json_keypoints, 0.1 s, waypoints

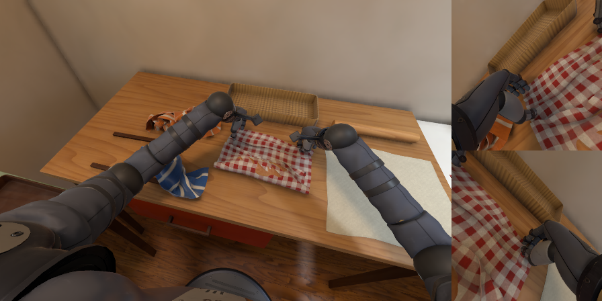R 616 -135 855, 4 2 -100, 98 19 4, 0, tips 17 47 121, 22 58 126, 4 54 124, -12 51 121, -27 53 109. L 617 106 881, 1 0 -100, -98 19 -1, 43, tips 15 -18 124, 21 -76 126, 3 -76 125, -13 -76 122, -28 -78 109. Base. Head 15 52. Camera 121 20 1409, 60 16 -79, 26 -97 0
{"right": {"points": [611.2, -136.5, 974.7, 606.0, -136.5, 854.4, 625.6, -132.6, 855.2], "thumb": [17.4, 46.9, 120.5], "index": [22.3, 57.9, 125.5], "middle": [3.8, 54.0, 123.5], "ring": [-12.2, 51.2, 121.4], "little": [-27.4, 53.1, 109.2]}, "left": {"points": [616.3, 106.1, 1001.0, 586.5, 111.9, 880.7, 648.5, 99.8, 881.3], "thumb": [14.7, -18.0, 124.3], "index": [21.1, -76.0, 125.5], "middle": [3.5, -76.3, 125.4], "ring": [-12.8, -76.4, 121.7], "little": [-27.5, -78.4, 109.0]}, "base": [0.0, 0.0, 0.000], "head": [0.261, 0.907]}

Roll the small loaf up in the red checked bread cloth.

{"right": {"points": [611.3, -135.6, 968.1, 605.5, -137.1, 847.9, 625.1, -133.2, 848.5], "thumb": [18.6, 62.2, 113.1], "index": [20.6, 42.8, 119.1], "middle": [4.4, 50.7, 121.9], "ring": [-12.2, 52.0, 121.4], "little": [-27.2, 54.0, 109.2]}, "left": {"points": [617.2, 106.1, 1000.3, 579.0, 113.6, 880.0, 657.3, 98.3, 880.6], "thumb": [14.7, -9.1, 124.3], "index": [21.1, -83.5, 125.5], "middle": [4.0, -83.7, 125.4], "ring": [-12.8, -85.3, 121.7], "little": [-27.0, -85.2, 109.3]}, "base": [0.0, 0.0, 0.001], "head": [0.251, 0.921]}
